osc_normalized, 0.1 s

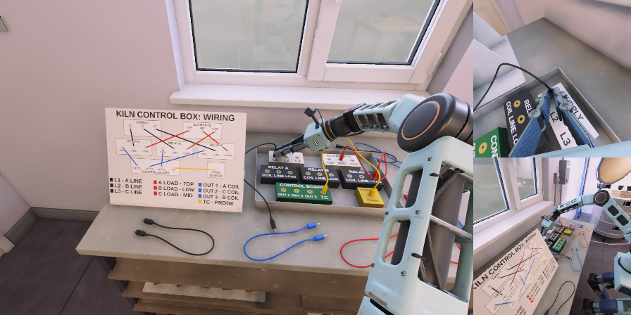R 690 39 65, 23 71 -67, 95 -31 1, 11. Base. Camera 5 142 588, 77 6 -63, 8 -100 0

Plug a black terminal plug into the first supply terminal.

[0.000, 0.000, 0.000, 0.000, 0.000, 0.000, 0.99, 0.000, 0.000, 0.000]
